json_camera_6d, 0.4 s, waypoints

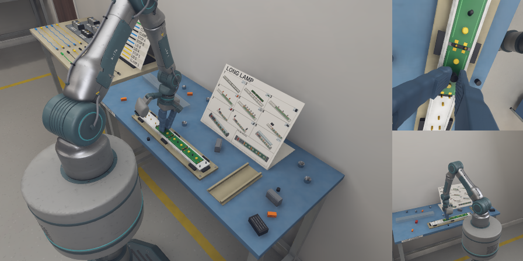R -151 -10 1273, -17 84 51, -75 22 -62, 12. Base. Camera 853, 1 -77 -64
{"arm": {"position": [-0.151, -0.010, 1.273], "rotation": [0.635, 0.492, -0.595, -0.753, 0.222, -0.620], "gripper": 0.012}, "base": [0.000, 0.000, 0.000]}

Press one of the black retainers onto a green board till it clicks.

{"arm": {"position": [-0.152, -0.009, 1.273], "rotation": [0.636, 0.492, -0.595, -0.752, 0.224, -0.619], "gripper": 0.010}, "base": [0.000, 0.000, 0.000]}
